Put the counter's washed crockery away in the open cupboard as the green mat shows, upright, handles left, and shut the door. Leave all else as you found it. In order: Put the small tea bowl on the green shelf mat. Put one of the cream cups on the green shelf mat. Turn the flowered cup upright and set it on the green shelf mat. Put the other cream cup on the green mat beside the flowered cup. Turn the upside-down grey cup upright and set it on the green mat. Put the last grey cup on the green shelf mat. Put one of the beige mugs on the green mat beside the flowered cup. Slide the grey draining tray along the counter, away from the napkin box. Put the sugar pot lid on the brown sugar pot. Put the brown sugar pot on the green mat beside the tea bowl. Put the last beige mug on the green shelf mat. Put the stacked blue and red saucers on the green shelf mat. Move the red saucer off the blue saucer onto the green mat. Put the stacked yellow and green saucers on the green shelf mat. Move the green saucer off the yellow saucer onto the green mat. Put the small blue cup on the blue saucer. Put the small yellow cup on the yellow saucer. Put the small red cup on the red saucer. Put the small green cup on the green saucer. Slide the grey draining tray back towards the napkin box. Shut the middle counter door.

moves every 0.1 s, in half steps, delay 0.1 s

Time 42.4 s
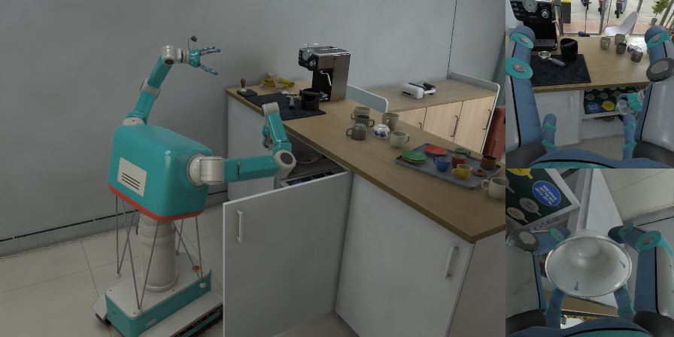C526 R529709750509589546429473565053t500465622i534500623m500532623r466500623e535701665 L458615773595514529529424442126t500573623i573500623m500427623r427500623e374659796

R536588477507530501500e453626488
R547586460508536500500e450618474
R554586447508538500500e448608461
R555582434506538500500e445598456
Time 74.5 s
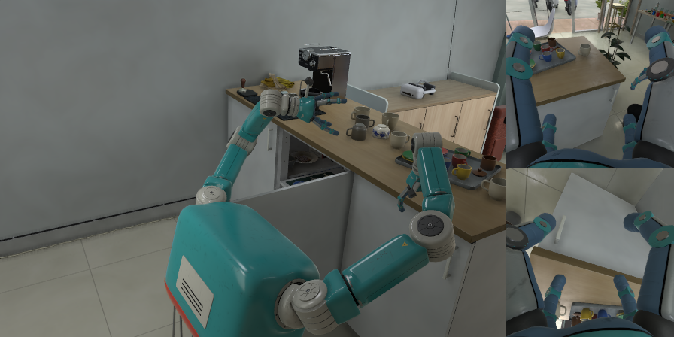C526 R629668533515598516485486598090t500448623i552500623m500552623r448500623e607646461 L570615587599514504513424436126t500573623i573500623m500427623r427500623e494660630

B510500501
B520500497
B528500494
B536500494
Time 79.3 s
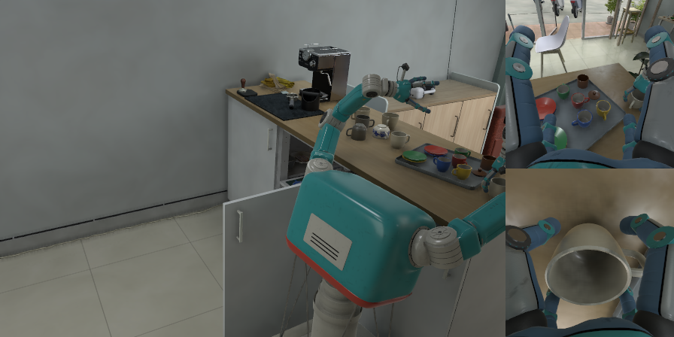C526 R727686599500600500488500599080t500454623i547500623m500547623r453500623e707656533 L665615650599514506514424437126t500573623i573500623m500427623r427500623e589660691

Rt500504500i495500500m500495500r505500500
Rt500505500i495500500m500495500r505500500
Rt500505500i495500500m500495500r505500500
Rt500505500i495500500m500495500r505500500
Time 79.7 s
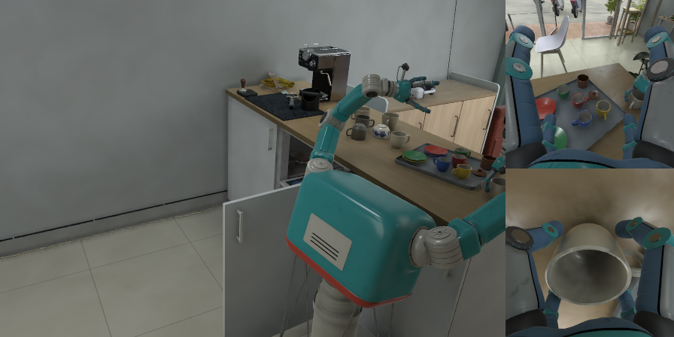C526 R727686599500600500488500599070t500458623i542500623m500542623r458500623e707656533 L665615650599514506514424437126t500573623i573500623m500427623r427500623e589660691

Rt500505500i495500500m500495500r505500500
Rt500505500i495500500m500495500r505500500
Rt500505500i495500500m500495500r505500500
Rt500499500i501500500m500498500r499500500
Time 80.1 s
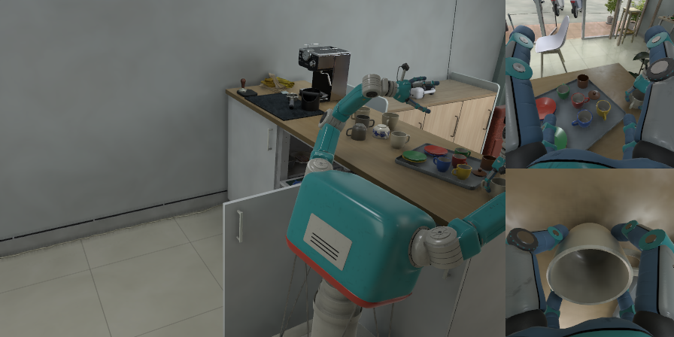C526 R727686599500600500488500599061t500463623i537500623m500537623r462500623e707656533 L665615650599514506514424437126t500573623i573500623m500427623r427500623e589660691

Rt500505499i492500498m500492498r508500498
Rt500510497i484500496m500485496r516500496
Rt500516496i478500494m500479494r522500494
hold
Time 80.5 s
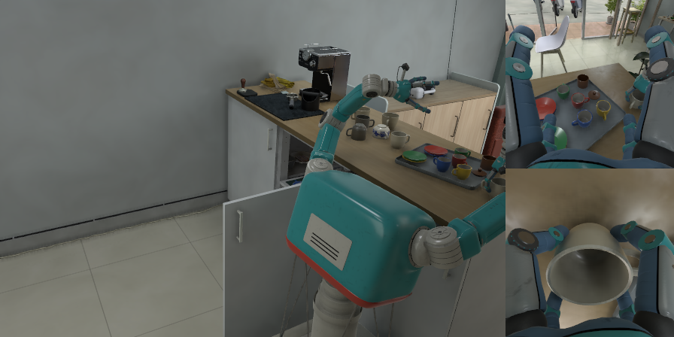C526 R727686599500600500488500599058t500464623i536500623m500536623r464500623e707656533 L665615650599514506514424437126t500573623i573500623m500427623r427500623e589660691

Rt500514496i480500494
hold
hold
R499488499501500499500
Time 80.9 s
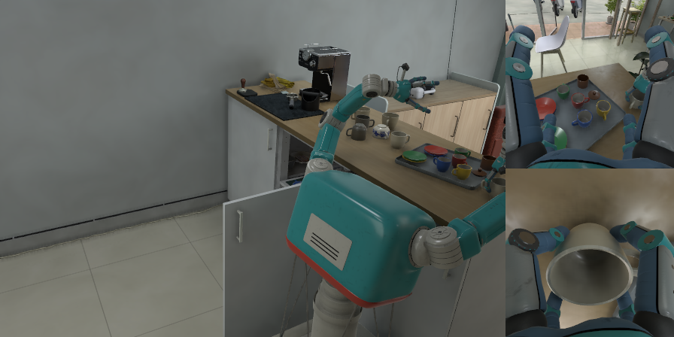C526 R727686599500600500488500599057t500464623i535500623m500535623r464500623e707656533 L665615650599514506514424437126t500573623i573500623m500427623r427500623e589660691

R499478499503500497500
R499464499508500491500
R497452497513500487500e497474477
R491444492518500484500e499470458
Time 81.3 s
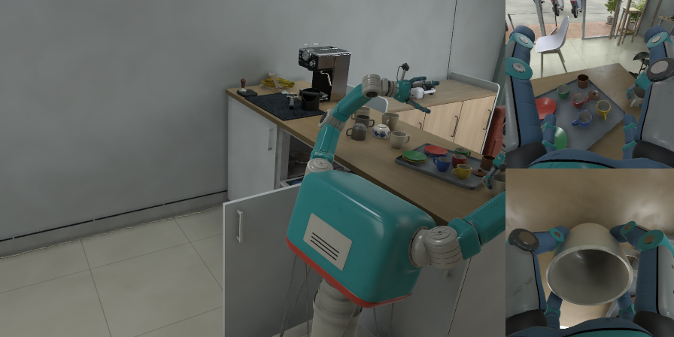C526 R727681599504600504488496599057t500464623i535500623m500535623r464500623e707654532 L665615650599514506514424437126t500573623i573500623m500427623r427500623e589660691

R486442486522500480500
R480444478524500478500
R474450472522500480500
R471460469518500484500
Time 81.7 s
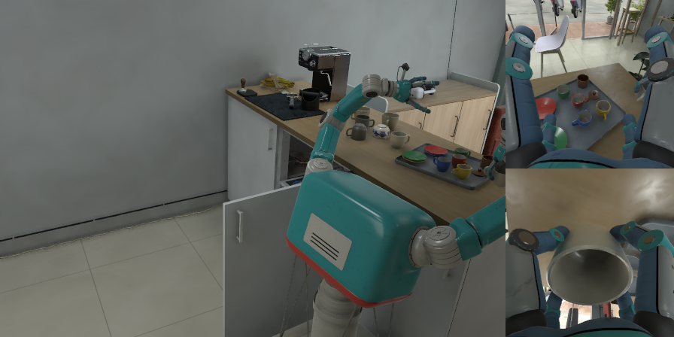C526 R724670596518596520486483597057t500464623i535500623m500535623r464500623e707648521 L665615650599514506514424437126t500573623i573500623m500427623r427500623e589660691

R474470472514500488500
R483482483507500493500
R493492493
hold
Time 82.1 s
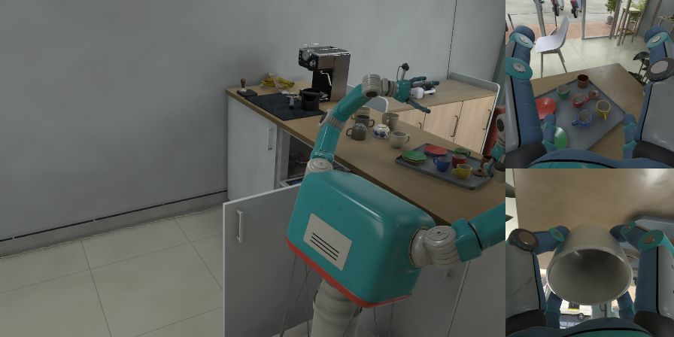C526 R720665591526593528484476596057t500464623i535500623m500535623r464500623e708646511 L665615650599514506514424437126t500573623i573500623m500427623r427500623e589660691

hold
hold
B496500500
B490500500
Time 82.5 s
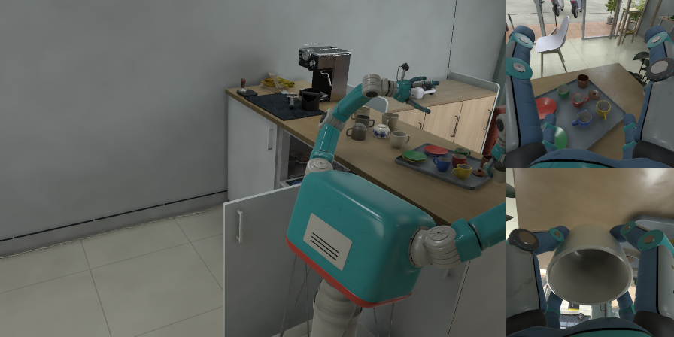C526 R720665591525593527484476596057t500464623i535500623m500535623r464500623e707646510 L665615650599514506514424437126t500573623i573500623m500427623r427500623e588660691

B483500500
B475500499
B468500498
B462500497
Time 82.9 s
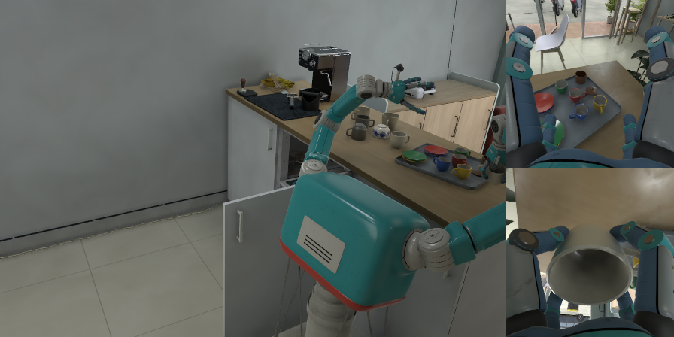C526 R713665587525593527484476596057t500464623i535500623m500535623r464500623e702646507 L657615645599514506515424437126t500573623i573500623m500427623r427500623e582660687

B455501497
B449501497
B443500498
B439500499
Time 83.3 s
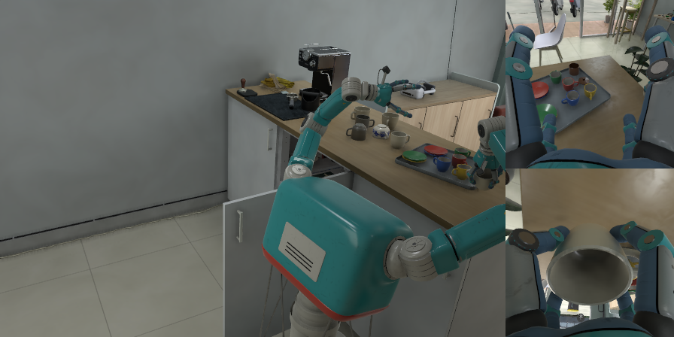C526 R696665576526593527485476596057t500464623i535500623m500535623r464500623e686646497 L641615634599514506514424437126t500573623i573500623m500427623r427500623e567660677

B435500499
B432500498
B430501498
B427501498
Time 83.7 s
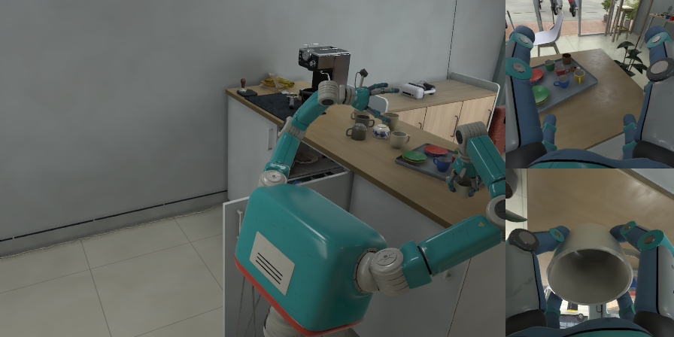C526 R669665558526593527485476596057t500464623i535500623m500535623r464500623e656646477 L614615617599514505514424437126t500573623i573500623m500427623r427500623e538660658

B427500499
B427500500
B428500499
B430500499
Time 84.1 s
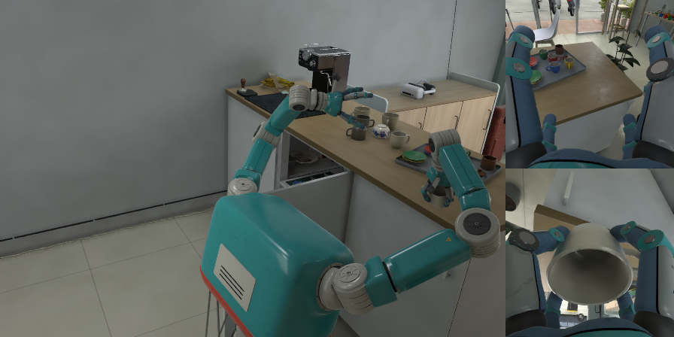C526 R646665543526593527485476596057t500464623i535500623m500535623r464500623e636646465 L591615602599514505514424437126t500573623i573500623m500427623r427500623e518660646

Ri480499494r520499494 B432500499
Ri480499494r520499494 B434500499
Ri480499494r520499494 B438500498
Ri480499494r520499494 B444500498
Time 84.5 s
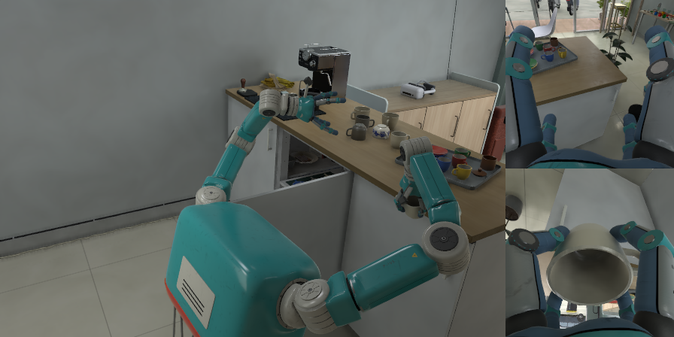C526 R621665527526593527485476596057t500464623i535500623m500535623r464500623e610646449 L566615586599514505514424437126t500573623i573500623m500427623r427500623e493660630

Ri480499494r520499494 B449500498
Ri480499494r520499494 B454500498
Ri480499494r520499494 B460500498
Ri480499494r520499494 B467500498
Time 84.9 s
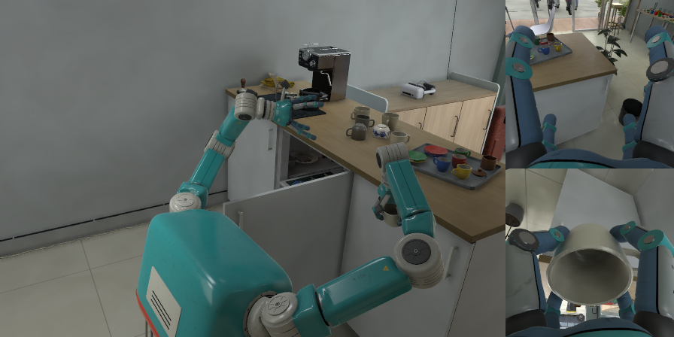C526 R603665516526593527485476596057t500464623i535500623m500535623r464500623e591646437 L548615575599514505514424437126t500573623i573500623m500427623r427500623e474660618

Ri480498494r520498494 B474500499
Ri480498494r520498494 B482500499
Ri480498494r520498494 B489500499
Ri480498494r520498494
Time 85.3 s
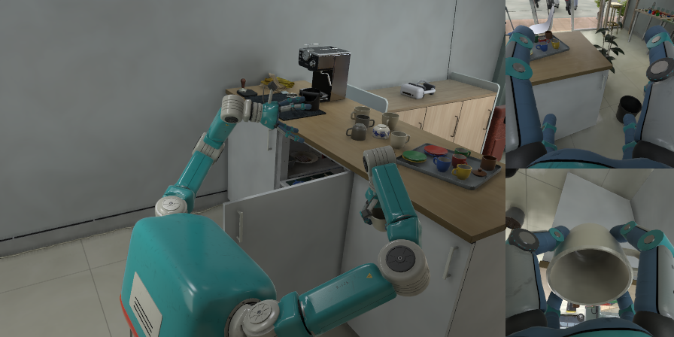C526 R594665511526593527485476596057t500464623i535500623m500535623r464500623e582646431 L540615569599514505514424437126t500573623i573500623m500427623r427500623e464660612

Ri480498494r520498494 B498500504
Ri480498494r520498494 B497500512
Ri480498494r520498494 B494500523
Ri480498494r520498494 B492500532
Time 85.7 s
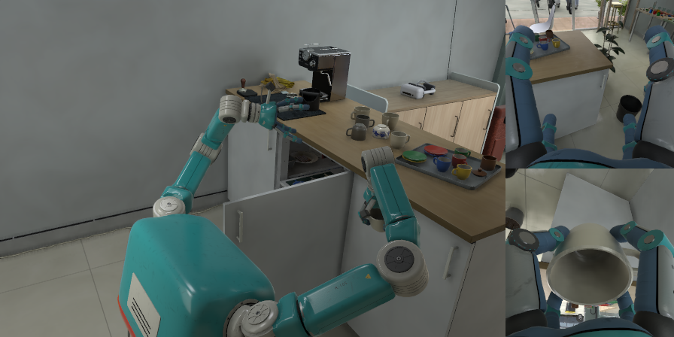C526 R592665513525593528483476596057t500464623i535500623m500535623r464500623e580646432 L536615570599514507515424437126t500573623i573500623m500427623r427500623e459660610

R497496500i480498494r520498494 L494496500 B490501538
R499498501i480498494r520498494 B488502545
Ri480498494r520498494 L497498500 B486504552
R497496500i480498494r520498494 B484505560
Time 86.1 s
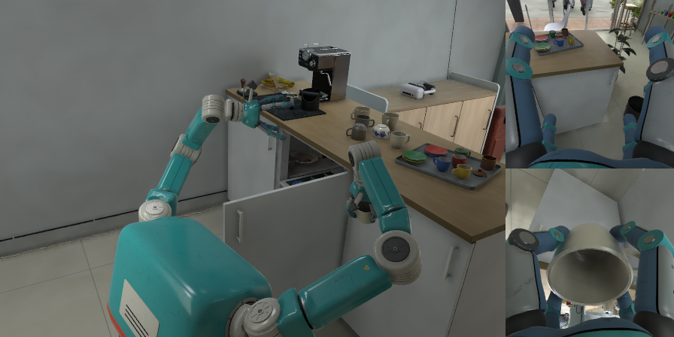C526 R584665522522593530474476593057t500464623i535500623m500535623r464500623e581646439 L523615574598514517521424439126t500573623i573500623m500427623r427500623e445660607

Ri480498494r520498494 B482506569
R497496500i480498494r520498494 L496496499 B480508580
Ri480498494r520498494 L496496499 B479509591
R497496500i480498494r520498494 B479510600
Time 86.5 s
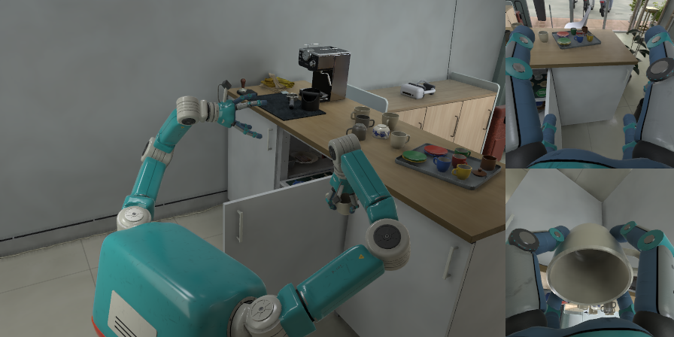C526 R570665534518593533461476589057t500464623i535500623m500535623r464500623e579646451 L502615576594514531530424442126t500573623i573500623m500427623r427500623e422660598

Ri480498494r520498494 L499498501 B478512604
R499498501i480498494r520498494 B478514608
Ri480498494r520498494 L499498499500498500500 B478516609
Ri480498494r520498494 B479519609
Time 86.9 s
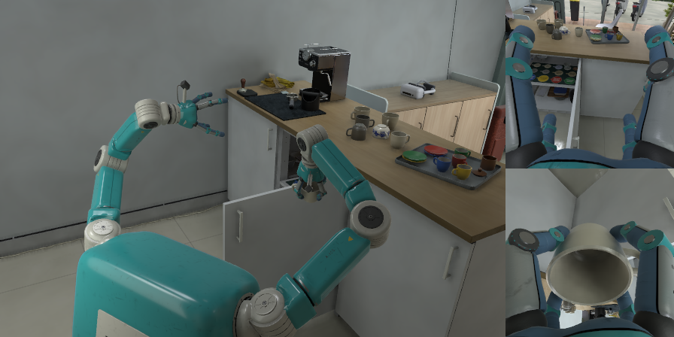C526 R546665551510593536441476577057t500464623i535500623m500535623r464500623e574646471 L469614576585514552542424451126t500573623i573500623m500427623r427500623e387660579

Ri480498494r520498494 L500498500 B479521611
Ri480498494r520498494 B478523612
Ri480498494r520498494 B478526609
Ri480498494r520498494 B478529606
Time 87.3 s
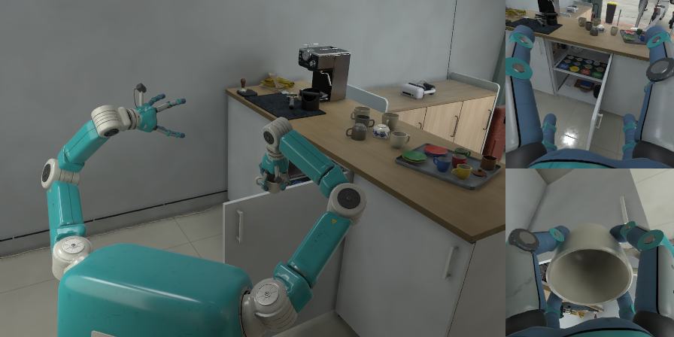C526 R517665563501593538424476561057t500464623i535500623m500535623r464500623e564646493 L437615569569514571553424463126t500573623i573500623m500427623r427500623e356660552

Ri480498494r520498494 B478531606
Ri480498494r520498494 B480533601
Ri480498494r520498494 B480536597
Ri480498494r520498494 B481538595
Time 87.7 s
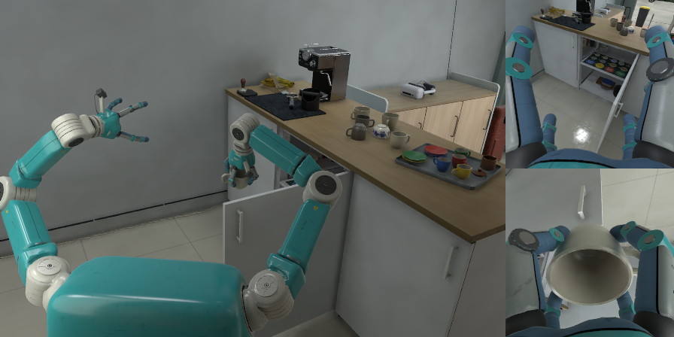C526 R490665569492593537413476542057t500464623i535500623m500535623r464500623e551646510 L411615556551514585560424476126t500573623i573500623m500427623r427500623e335660522

Ri480498494r520498494 B482541587
Ri480498494r520498494 B483543583
Ri480498494r520498494 B485545577
Ri480497494r520497494 B487547570
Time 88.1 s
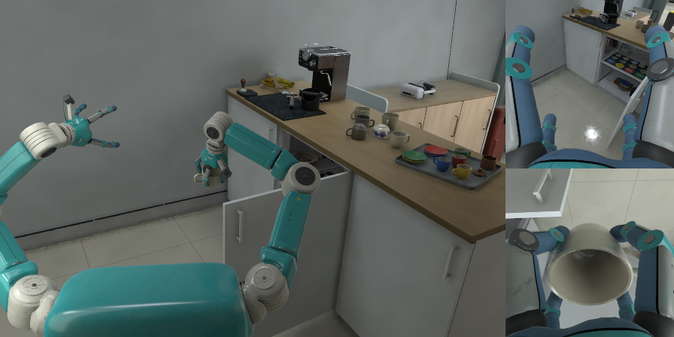C526 R468665569486593535407476527057t500464623i535500623m500535623r464500623e537646523 L392615543536514592563424487126t500573623i573500623m500427623r427500623e323660495

Ri480497494r520497494 B488548563
Ri480497494r520497494 B489550556
Ri480497494r520497494 B491551548
R501496496i480497494r520497494 L501496499 B494553537
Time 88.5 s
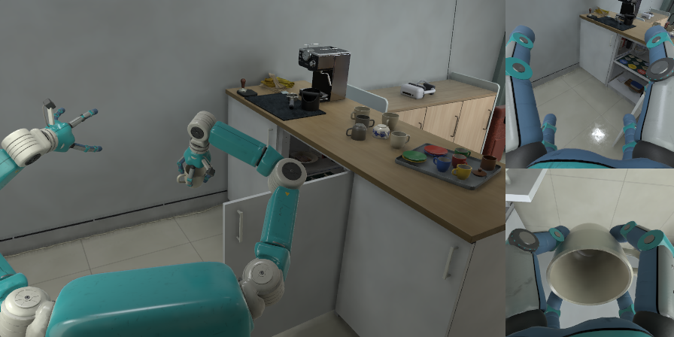C526 R454665568482593533404476516057t500464623i535500623m500535623r464500623e528646529 L382615534525514596565424494126t500573623i573500623m500427623r427500623e319660478

R500498500i480497494r520497494 L499498501500502500500
Ri480497494r520497494 B502557491
R508496500i480497494r520497494 L507498501 B508558480
Ri480497494r520497494 B514557482
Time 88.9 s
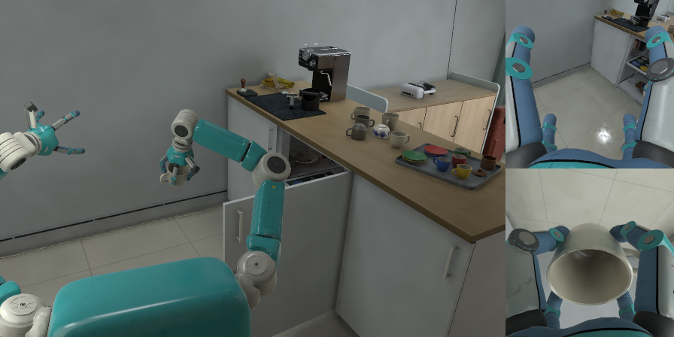C526 R442665571479593531403476507057t500464623i535500623m500535623r464500623e517646539 L372615530518514597565424499126t500573623i573500623m500427623r427500623e314660465

Ri480497494r520497494 B521557484
Ri480497494r520497494 B527557486
R500496500i480497494r520497494 B534556489
Ri480497494r520497494 B541556491
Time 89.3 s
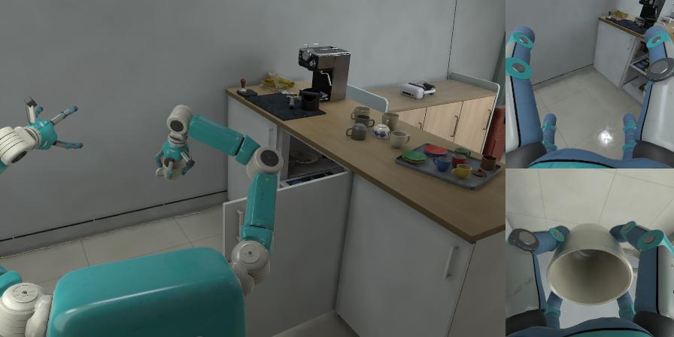C526 R436665582479593531403476505057t500464623i535500623m500535623r464500623e513646550 L367615541516514598565424500126t500573623i573500623m500427623r427500623e311660474

Ri480497494r520497494 B548556493
Ri480497494r520497494 B552556494
Ri480497494r520497494 B556556494
Ri480497494r520497494 B561555495
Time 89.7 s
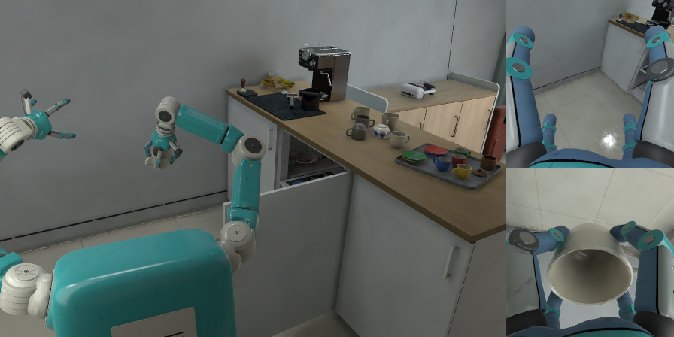C526 R421665603477593530403476501057t500464623i535500623m500535623r464500623e500646574 L354615559511514598565424503126t500573623i573500623m500427623r427500623e302660489

Ri480497494r520497494 B564555496
Ri480497494r520497494 B567555497
Ri480497494r520497494 B569555497
Ri480497494r520497494 B570554497
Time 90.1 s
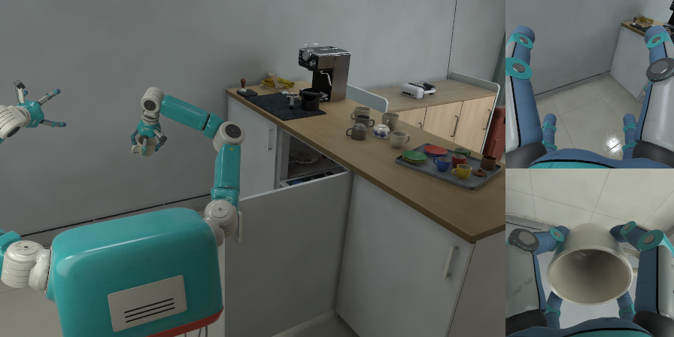C526 R402665630476593529403476496057t500464623i535500623m500535623r464500623e483646604 L338615582506514599565424507126t500573623i573500623m500427623r427500623e289660509

Ri480497494m500481495r520497494 B570554497
Ri480497494r520497494 B569554498
Ri480497494r520497494 B568554497
Ri480497494r520497494 B566553495
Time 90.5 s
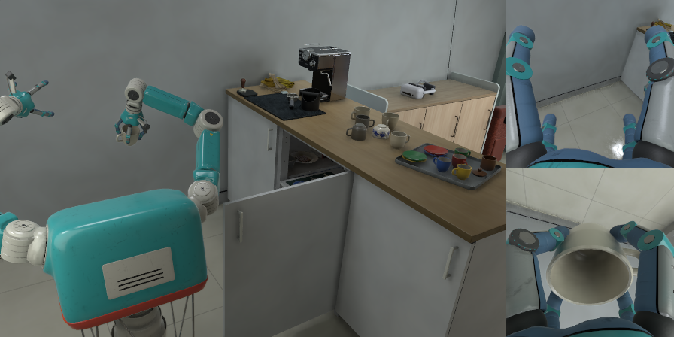C526 R380665657474593527403476490057t500464623i535500623m500535623r464500623e463646636 L319615605500514599564424511126t500573623i573500623m500427623r427500623e275660529

Ri480497494r520497494 B565553494
Rt500514496i480497494r520497494 B561553494
Ri480497494r520497494 B556553493
Ri480497494r520497494 B552552491
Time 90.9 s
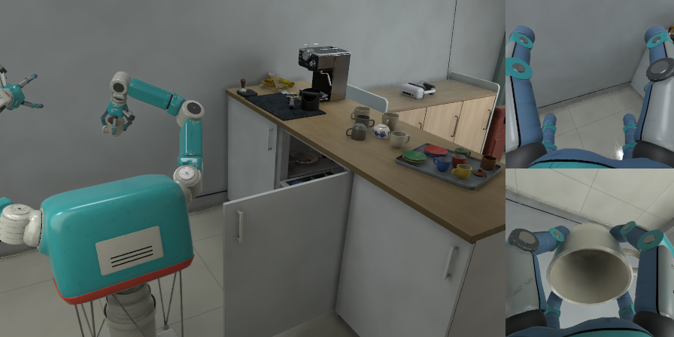C526 R360665679473593526404476485057t500465623i535500623m500535623r464500623e443646663 L301615625495514599563424514126t500573623i573500623m500427623r427500623e261660547

Ri480497494r520497494 B548552490
Ri480497494r520497494 B542552489
Ri480497494r520497494 B536552486
Ri480497494r520497494 B529552484
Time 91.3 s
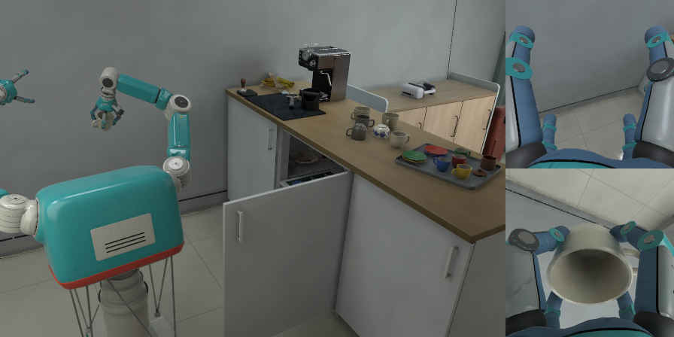C526 R346665694472593525405476482057t500465623i535500623m500535623r464500623e428646682 L289615637492514599563424516126t500573623i573500623m500427623r427500623e250660559

Ri480497494r520497494 B523552482
Ri480497494r520497494 B516552480
R503496497i480497494r520497494
Ri480497494r520497494 L504496499 B508552473
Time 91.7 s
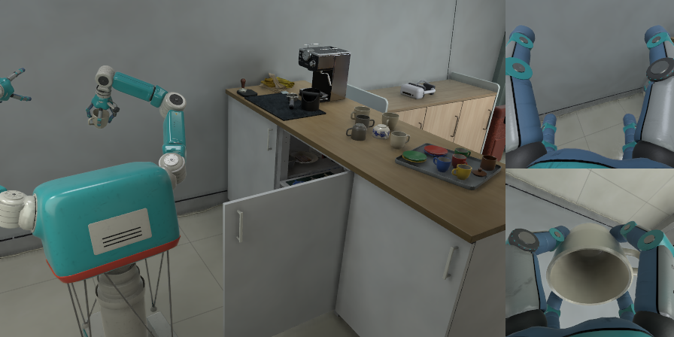C526 R341665699472593525405476482057t500465623i535500623m500535623r464500623e421646689 L284615642491514599563424516126t500573623i573500623m500427623r427500623e246660564

Ri480497494r520497494 B511550485
Ri480497494r520497494 B517550479
Ri480497494r520497494 B522549456
R510494501i480497494r520497494 B526548440
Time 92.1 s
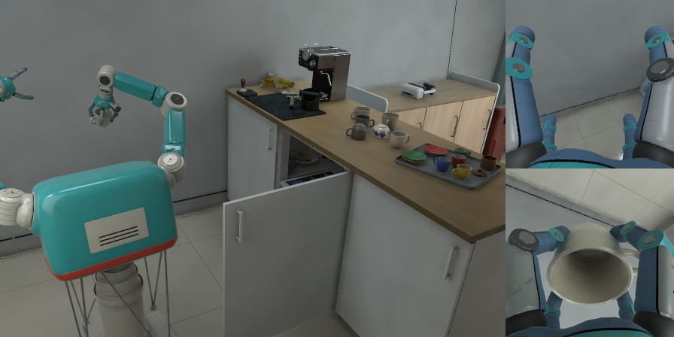C526 R342666704473593525404476484057t500465623i535500623m500535623r464500623e423646690 L284615649494514599563424514126t500573623i573500623m500427623r427500623e244660570

Ri480497494r520497494 B530546429
R501498501i480497494r520496494 L500500503 B533544421
Ri480496494r520496494 B537541414
Ri480496494r520496494 B540538409
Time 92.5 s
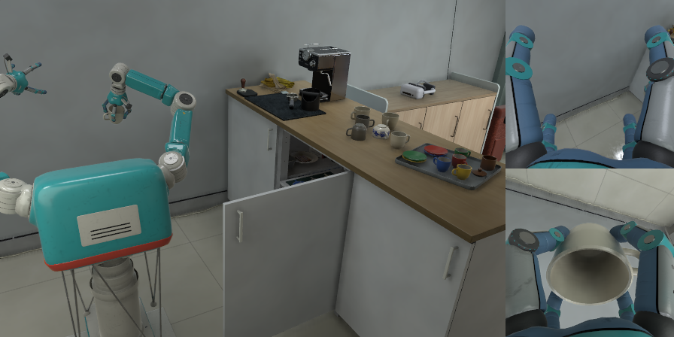C526 R355665717476593529403476497057t500465623i535500623m500535623r464500623e431646693 L290615670508514599565424506126t500573623i573500623m500427623r427500623e239660595

R500498500i480496494r520496494 B542535404
R503498500i480496494r520496494 L501498501 B544531399
Ri480496494r520496494 B545527396
Ri480496494r520496494 B547523393
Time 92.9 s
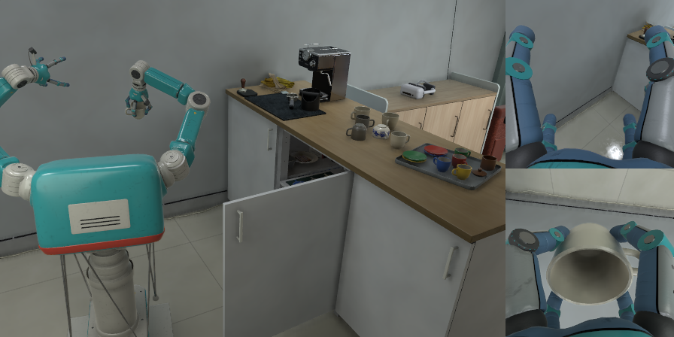C526 R377665733483593533404476517057t500465623i535500623m500535623r464500623e446646695 L303615701527514595565424492126t500573623i573500623m500427623r427500623e238660637

R501498501i480496494r520496494 L503498500 B547519390
Ri480496494r520496494 B546514389
Ri480496494r520496494 B546510391
Ri480496494r520496494 B546505393
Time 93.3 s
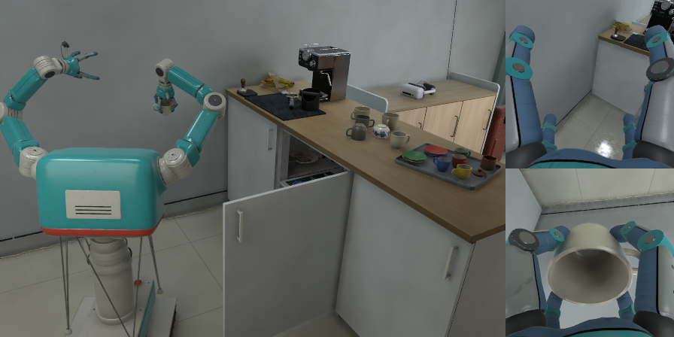C526 R406665747491593537411476540057t500465623i535500623m500535623r464500623e464646693 L327615734550514586561424477126t500573623i573500623m500427623r427500623e248660687

R501498501i480496494r520496494 B546501393
Ri480496494r520496494 B546497397
Ri480496494r520496494 L503496500 B545493410
Ri480496494r520496494 L500498500 B543490423
